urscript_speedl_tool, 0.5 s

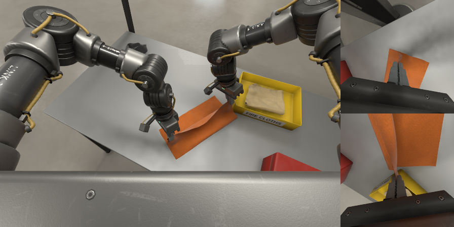R 272 583 386, 39 91 -14, -50 34 80, 2. L 1 582 217, 18 94 -29, -49 34 80, 2. Base. Head 0 61. Camera 674, 0 87 48, 100 0 0

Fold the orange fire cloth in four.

speedl(in_tool([0.006, 0.075, 0.026, 0.00, 0.00, 0.00]), a=5) # right
rq_move(254) # right
speedl(in_tool([-0.001, 0.074, 0.027, 0.00, 0.00, 0.00]), a=5) # left
rq_move(255) # left
set_base([0.000, 0.000, 0.000])
set_head([0.00, 0.00])
